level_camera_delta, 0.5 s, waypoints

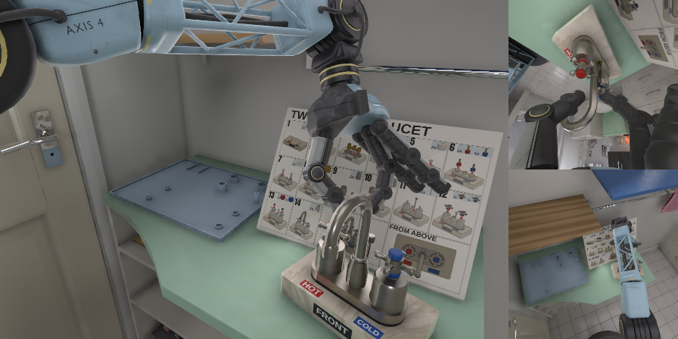R 153 235 414, 10 88 -47, 99 -3 16, 28, tips 0 -27 175, 30 124 158, 0 25 178, -30 120 161. Camera 1250, 0 40 92, 100 1 0

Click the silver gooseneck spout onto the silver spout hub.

R486438518538500508501t500499500i500501500m500500500r500505496
